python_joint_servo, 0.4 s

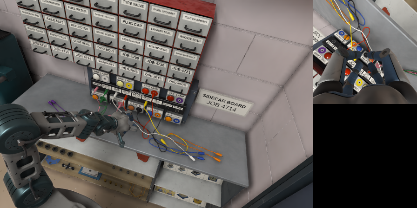R joints -75 103 1 132 -8 0 -105, 532 -14 866, 70 -22 -68, 20 97 -11, 33, tips 0 -26 157, 23 0 158, 0 26 157, -22 0 158. Torso joints 438. Base. Camera -59 -232 1644, 70 12 -70, 30 -94 14
arm.servo_j([-1.311, 1.797, 0.011, 2.309, -0.137, 0.000, -1.841])
arm.gripper.move(0.033)
arm.move_thumb(0.000, -0.026, 0.157)
arm.move_index(0.023, 0.000, 0.158)
arm.move_middle(0.000, 0.026, 0.157)
arm.move_ring(-0.022, 0.000, 0.158)
torso.move(0.438)
base.move(0.000, 0.000, 0.000)

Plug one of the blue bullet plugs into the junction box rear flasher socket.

arm.servo_j([-0.980, 1.678, 0.200, 2.011, -0.132, 0.339, -1.682])
arm.gripper.move(0.034)
arm.move_thumb(0.000, -0.026, 0.156)
arm.move_index(0.023, 0.000, 0.157)
arm.move_middle(0.000, 0.027, 0.157)
arm.move_ring(-0.022, 0.000, 0.157)
